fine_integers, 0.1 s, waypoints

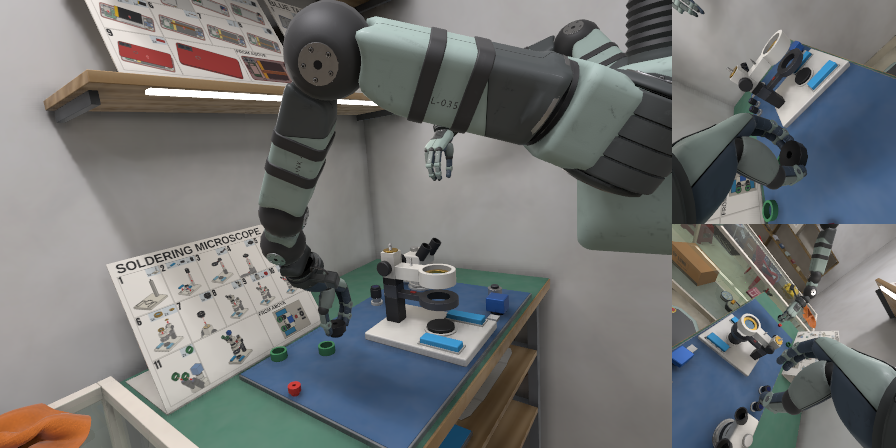R 471 -237 344, -1 0 -100, 9 100 0, 42, tips 13 12 104, 20 67 105, 6 67 105, -8 34 55. L 483 211 123, 0 0 -100, -13 99 0, 30, tips 13 -16 104, 20 -59 105, 6 -59 105, -8 -34 49. Base. Camera 41 677 420, 65 -74 -18, -76 -65 -11
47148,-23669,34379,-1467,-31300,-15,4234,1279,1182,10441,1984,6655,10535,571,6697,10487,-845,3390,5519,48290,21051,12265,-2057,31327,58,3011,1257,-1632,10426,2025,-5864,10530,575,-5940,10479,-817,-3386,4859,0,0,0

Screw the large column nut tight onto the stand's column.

47141,-23597,34407,-1468,-31303,-24,4287,1282,1160,10436,1983,6677,10530,497,6780,10480,-843,3377,5492,48698,16823,15097,-3286,31235,64,1567,1376,-3412,10027,1932,-5081,10332,533,-5075,10210,-818,-3488,4785,-30,24,2
